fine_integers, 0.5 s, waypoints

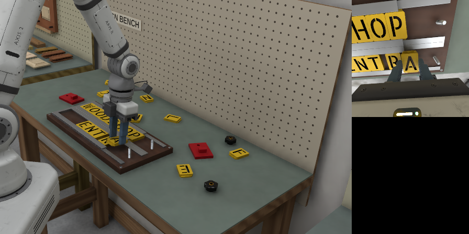R 337 -233 56, -6 7 -100, -68 -74 -1, 37. Base. Camera -721 -470 651, 90 6 -43, 9 -99 6
33733,-23322,5638,-28881,11259,1270,3675,0,0,0

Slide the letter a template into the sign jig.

32626,-23840,4297,-28933,11267,1330,2887,29,-1,0
